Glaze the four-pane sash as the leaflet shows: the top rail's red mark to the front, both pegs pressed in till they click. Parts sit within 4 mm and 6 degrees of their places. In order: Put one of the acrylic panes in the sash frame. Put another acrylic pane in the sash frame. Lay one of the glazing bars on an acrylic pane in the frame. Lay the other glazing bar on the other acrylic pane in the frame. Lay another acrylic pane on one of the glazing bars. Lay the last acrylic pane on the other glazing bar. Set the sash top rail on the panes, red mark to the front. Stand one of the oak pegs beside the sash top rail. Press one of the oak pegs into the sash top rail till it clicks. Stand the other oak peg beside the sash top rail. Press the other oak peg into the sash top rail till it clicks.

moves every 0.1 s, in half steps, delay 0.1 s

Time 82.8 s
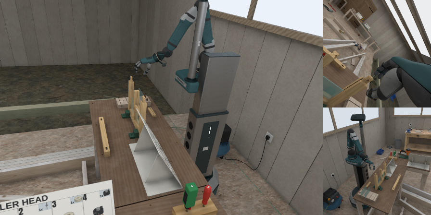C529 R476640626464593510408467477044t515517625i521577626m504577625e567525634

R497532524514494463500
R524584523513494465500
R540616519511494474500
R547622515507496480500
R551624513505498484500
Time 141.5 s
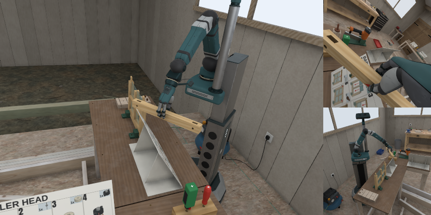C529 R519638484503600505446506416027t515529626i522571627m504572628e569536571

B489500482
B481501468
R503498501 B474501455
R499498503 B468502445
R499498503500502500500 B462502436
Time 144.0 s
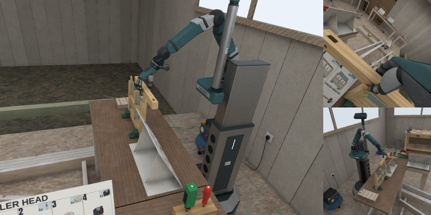C529 R488637550506600500406506466027t515529626i522571627m504572628e583535581

B566500499
B565500499
B560500498
B552500499
R504498491 B541500499
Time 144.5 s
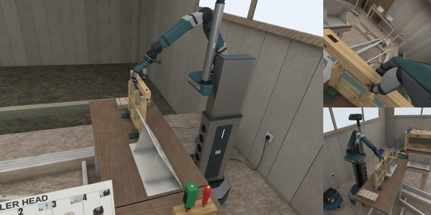C529 R479638577506600501406506467027t515529626i522571627m504572628e572536613

B531500499
B518500499
hold
hold
hold
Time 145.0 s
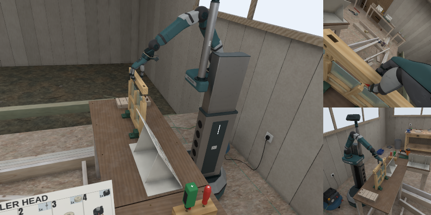C529 R474638589506600501406506467027t515529626i522571627m504572628e568536626

hold
hold
hold
R501504497 B500500500
R499510498499500503500
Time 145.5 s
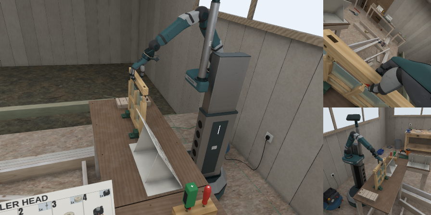C529 R475638589505600501406506467027t515529626i522571627m504572628e568536626

R497512499
R500508500
hold
R500500500
hold
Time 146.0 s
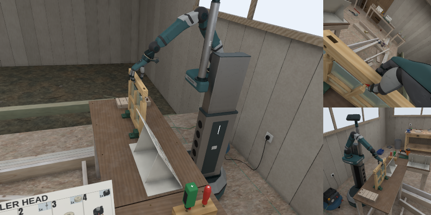C529 R474640588504600501406505467027t515529626i522571627m504572628e567536626

hold
R500504500
R500510500500498500500
R501512502
R501510502
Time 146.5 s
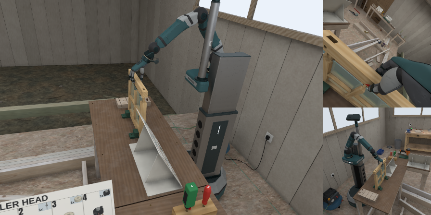C529 R474642588504600501406505467027t515529626i522571627m504572628e566537625

R501510502500500500500
R500510500
R500510500
R500508500
R502510499
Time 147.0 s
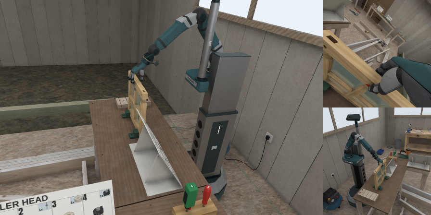C529 R474645589504600501406505467027t515529626i522571627m504572628e564538625

R502510499
hold
hold
R501498502
hold
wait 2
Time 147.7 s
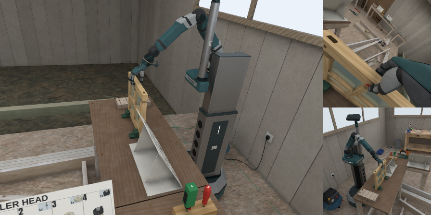C529 R474647588504600501406505467027t515529626i522571627m504572628e563539624

hold
R501498502
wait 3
R500510500
R500522500
R500526500
R500522500
R503516501
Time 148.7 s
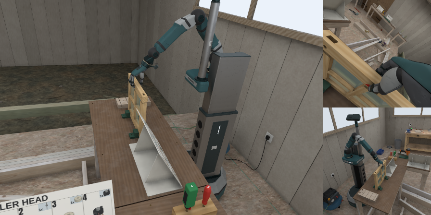C529 R474650589504600501406505467027t515529626i522571627m504572628e562540624

R503510501
R501506502
hold
hold
R500502500t499502499i500497499m500496499
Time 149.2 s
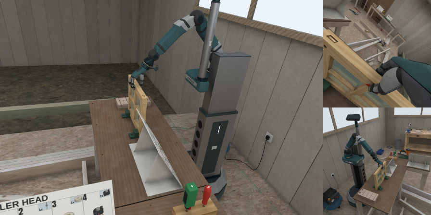C529 R474653589504600501406504467027t515529626i522571627m504571628e560541623

R500498500t500501500i500501500m500500501
R501482502t500498500i500502500m500502500
R501462506t500497500i500505500m500505500
R498444529498506505500t500489499i500508499m500509498
R491440558498512508500t500486498i499508498m500511497
R486458590496518514500t500491499i499503499m500503498
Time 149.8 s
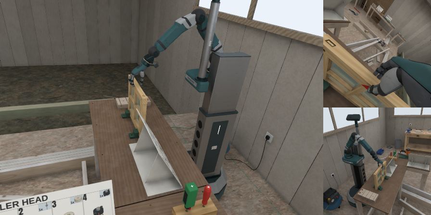C529 R474646591503600501405503468037t515524626i522576627m504577628e564538626

R479482612497522515500t500497499i499499499m500498499
R477496624498524517500
R477498627498524517500m500497499
R479498628499524519500i500499500
R479498628499524519500
